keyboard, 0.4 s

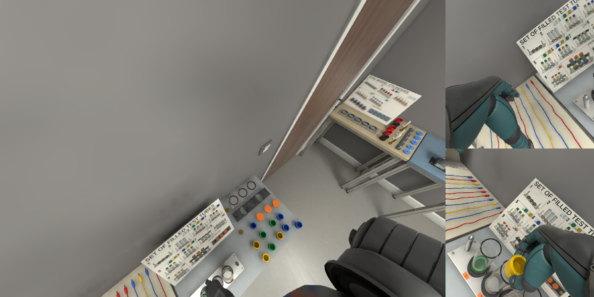R -29 884 -154, 0 100 0, -84 0 54, 33, tips 15 22 124, 24 70 125, 7 70 125, -10 43 55. L -247 814 -354, 0 100 0, 59 0 -81, 96, tips 15 12 123, 21 -106 124, 4 -106 125, -13 -107 122. Base. Camera 1057, 0 83 56, 100 0 0

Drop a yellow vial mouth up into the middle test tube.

R> f10 w1 x14
